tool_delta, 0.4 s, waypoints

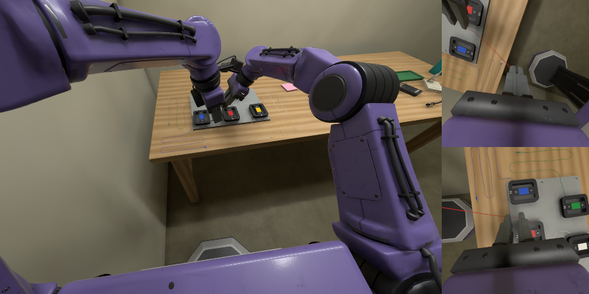R 13 398 549, -55 83 5, -19 -19 96, 16. L -12 314 362, 17 98 13, 36 7 -93, 3. Camera 537, 0 79 61, 100 0 0

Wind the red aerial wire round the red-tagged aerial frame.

R520468462511507441500 L500501500500500500497
